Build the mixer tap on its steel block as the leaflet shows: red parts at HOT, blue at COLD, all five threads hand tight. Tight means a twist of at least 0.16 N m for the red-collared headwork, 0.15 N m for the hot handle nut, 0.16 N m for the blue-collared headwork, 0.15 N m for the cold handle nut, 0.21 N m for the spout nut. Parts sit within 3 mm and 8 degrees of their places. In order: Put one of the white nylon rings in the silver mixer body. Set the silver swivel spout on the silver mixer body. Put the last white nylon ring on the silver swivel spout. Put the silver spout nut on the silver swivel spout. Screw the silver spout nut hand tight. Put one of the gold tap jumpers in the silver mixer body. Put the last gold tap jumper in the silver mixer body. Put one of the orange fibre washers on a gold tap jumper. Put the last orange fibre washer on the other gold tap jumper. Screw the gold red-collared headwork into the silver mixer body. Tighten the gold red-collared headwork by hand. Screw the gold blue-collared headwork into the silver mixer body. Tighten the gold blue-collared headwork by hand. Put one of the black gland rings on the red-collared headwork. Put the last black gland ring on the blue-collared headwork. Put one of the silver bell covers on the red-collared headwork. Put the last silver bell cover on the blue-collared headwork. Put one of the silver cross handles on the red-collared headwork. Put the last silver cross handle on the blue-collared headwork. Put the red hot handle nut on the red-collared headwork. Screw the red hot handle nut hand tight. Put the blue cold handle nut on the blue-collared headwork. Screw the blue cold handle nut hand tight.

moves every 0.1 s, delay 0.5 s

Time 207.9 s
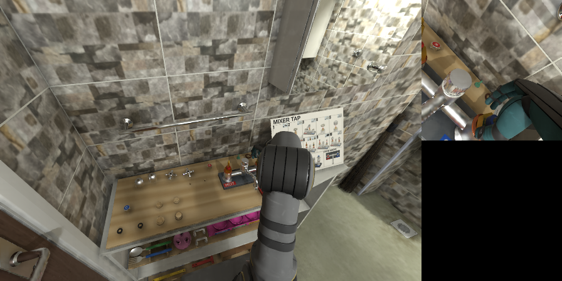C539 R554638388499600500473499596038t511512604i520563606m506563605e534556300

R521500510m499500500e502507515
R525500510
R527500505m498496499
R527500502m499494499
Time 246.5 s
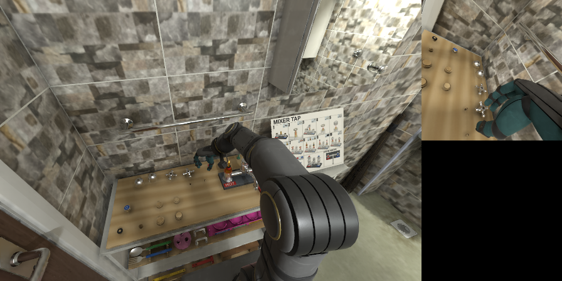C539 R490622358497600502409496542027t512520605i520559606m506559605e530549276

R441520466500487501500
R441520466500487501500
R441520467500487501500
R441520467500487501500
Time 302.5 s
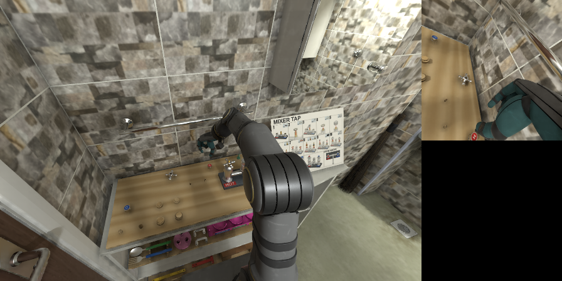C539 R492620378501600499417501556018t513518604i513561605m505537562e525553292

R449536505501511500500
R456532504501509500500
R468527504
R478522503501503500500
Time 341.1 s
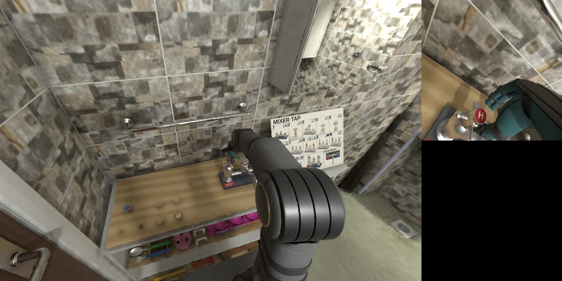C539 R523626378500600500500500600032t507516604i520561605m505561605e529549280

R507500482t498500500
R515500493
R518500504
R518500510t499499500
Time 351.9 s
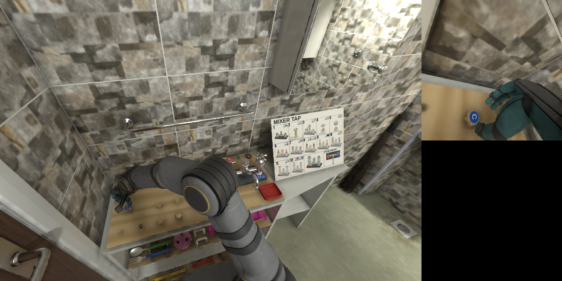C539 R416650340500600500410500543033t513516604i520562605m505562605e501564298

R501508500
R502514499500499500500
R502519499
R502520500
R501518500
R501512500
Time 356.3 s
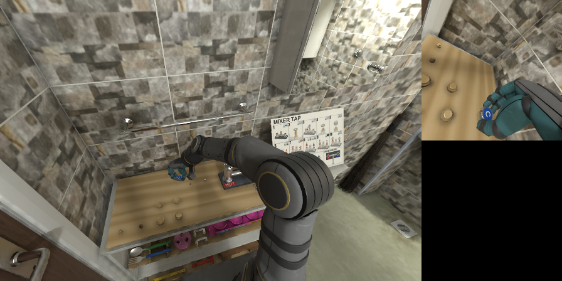C539 R477630359500600500406500535018t513522604i520553605m505553606e534551288

R565482521500498500500
R566483521499498500500
R566483521499498500500
R566483521499498499500
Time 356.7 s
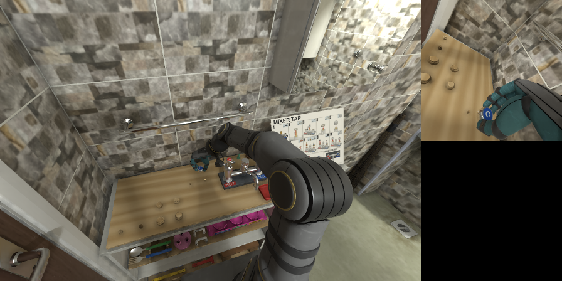C539 R499624366499600500406499533018t513522604i520553605m505553606e539552288

R566484521500498499500
R566487522500498499500
R565492521500498500500
R562498521500498500500
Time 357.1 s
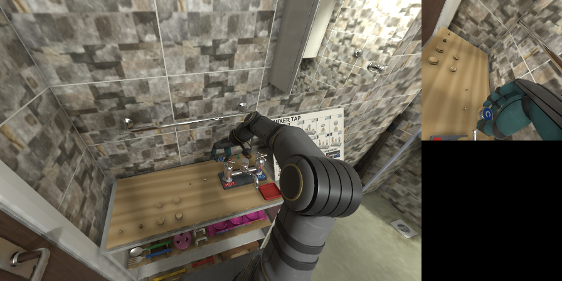C539 R520618373499600500405499530018t513522604i520553605m505553606e545554292

R555507518500498500500
R544516514
R530522510
R517523506
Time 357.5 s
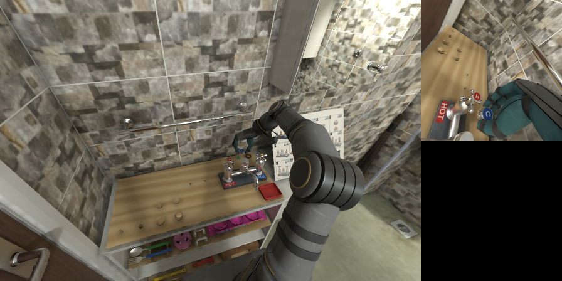C539 R539613379499600500404500528018t513522604i520553605m505553606e554561299

R508518503
hold
R500504500
hold
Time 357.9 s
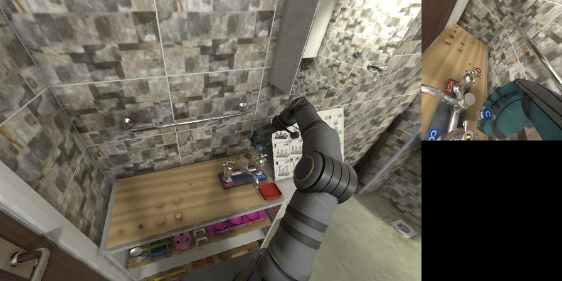C539 R557616384499600500403499526018t513522604i520553605m505553606e561570307

hold
hold
hold
hold
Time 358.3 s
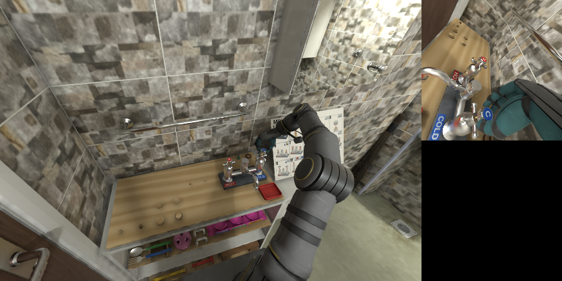C539 R560622385499600500403499526018t513522604i520553605m505553606e562572307

hold
R499499500
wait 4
R499499501
R498500502
R498501502
R498503501
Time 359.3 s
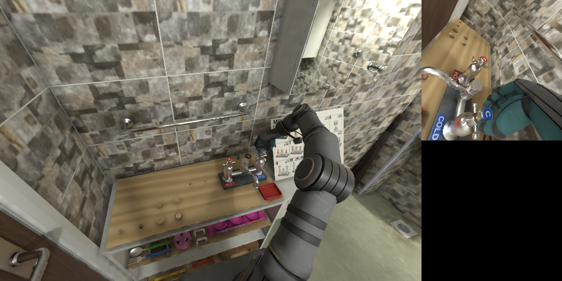C539 R560622385499600500403500526018t513522604i520553605m505553606e562571307

R499504501
R500505500
R500504500
hold
R499501499
R500500499t500510497m500492496
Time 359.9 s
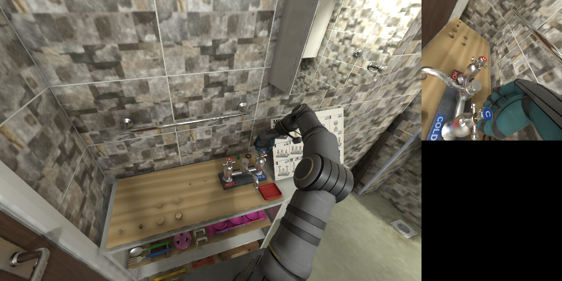C539 R559622386499600500403500526018t513522604i520553605m505553606e562571308

R501500500
R501500501
hold
R499501502
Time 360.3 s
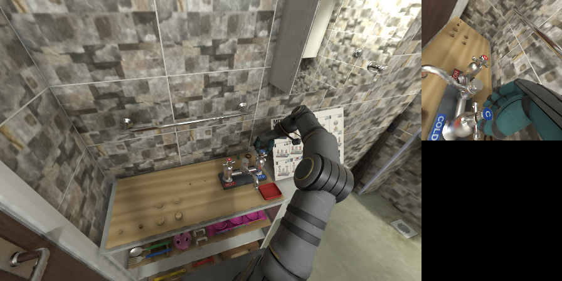C539 R559624386500600500403500526018t513522604i520553605m505553606e562571308

hold
R498501501
R499501500t500512498i499498500m500494498
R499501499
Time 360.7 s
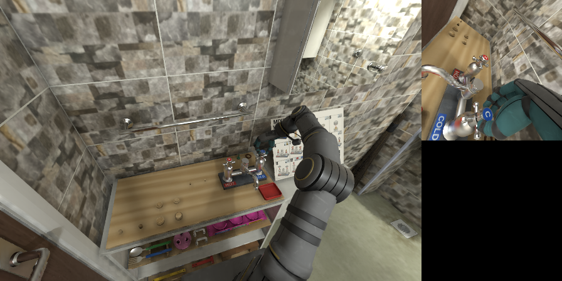C539 R559624386499600500403500526018t513521604i520552605m505552605e562572308

R500501499
hold
R501502500
R501503500i499496498
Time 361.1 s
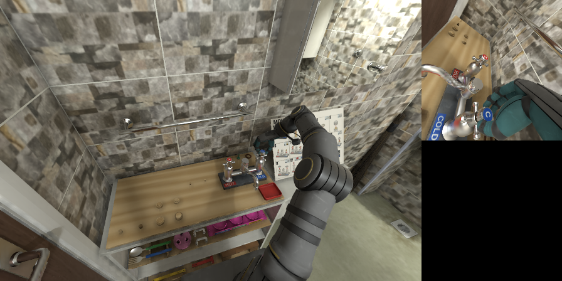C539 R559624386500600500403500526018t513521604i520552605m505552605e562572308

hold
hold
hold
R500501501500513500500
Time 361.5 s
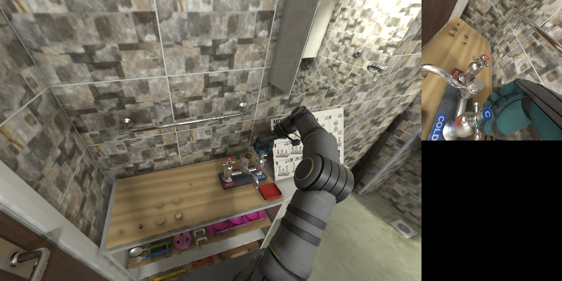C539 R559624386499600500403500526019t513521605i520553606m506553605e562572308

R500500501500528500500
R500500501500546500500
R500500501500558500500
R501501501500566500500
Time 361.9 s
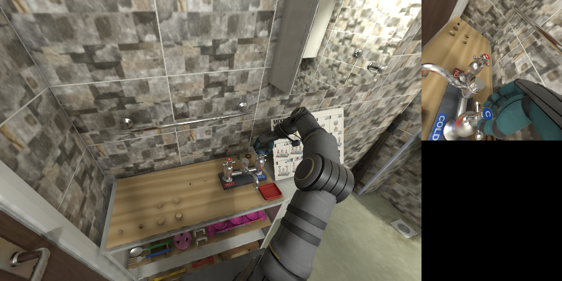C539 R559625386499600500404500527018t512522605i520553605m506553605e562572308

R501500501500566500500
R501500501501548500500
R501500500501527500500i500498500
hold
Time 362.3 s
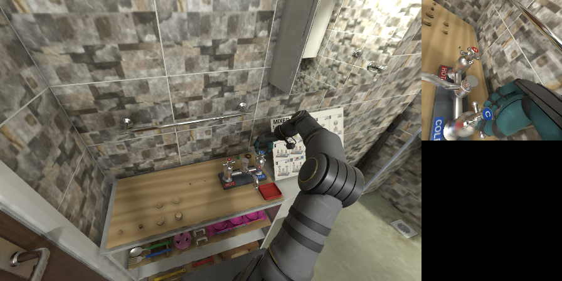C539 R559625386500600500423500563018t512521605i520552605m506553605e558562299

hold
R500500501t502510498
hold
Rt502511497i499496499m499492496
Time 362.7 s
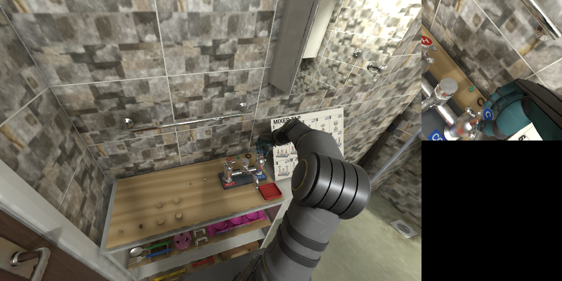C539 R559625386499600500473499596018t511521605i520553605m506553605e547554291

Rt501506499i499498500m500496499
R500501501t499500500i500501500m500500501
Rt500499500m500501500
R499502502t500499500i500502500m500502500
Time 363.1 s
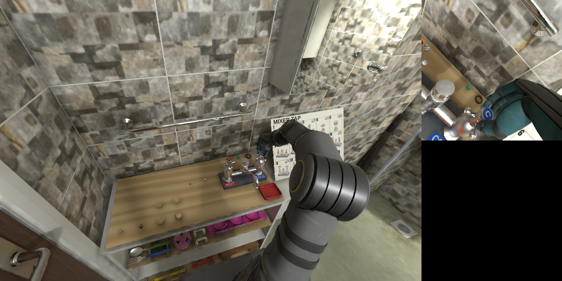C539 R559625386500600500474499597018t512522605i520553605m506553605e547554290

R496502504t500498500i500503500m500502500
R493501506t500498500i500503500m500503500
R489500507t501496500i500506500m500507500
R485500506
R483500499t502501499m500504500
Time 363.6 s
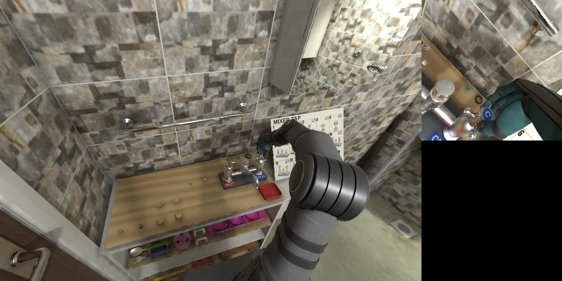C539 R559625386500600500474499597021t512520605i520554605m505554606e547554291

R485500489t503504499
R494500480
R504500477t500503500
R512500484499500500500
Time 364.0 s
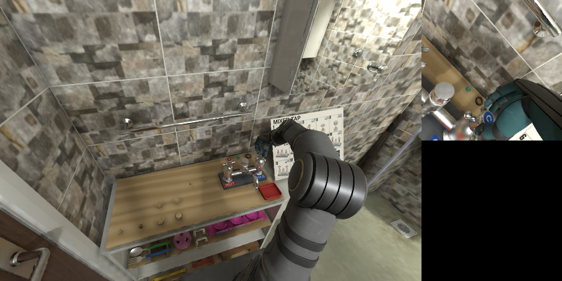C539 R556626388500600500474500597035t511512605i520559605m505560606e546554292

R516500496
R518500506
R521500509
R525500507m499497499
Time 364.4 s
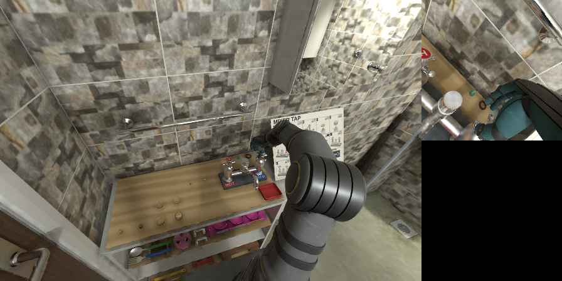C539 R553626384500600501474499597033t513516604i520561605m506561606e543552287

R525500503m499495498
R522500505m499495498
R516501513
R506501519i498493499m500500501
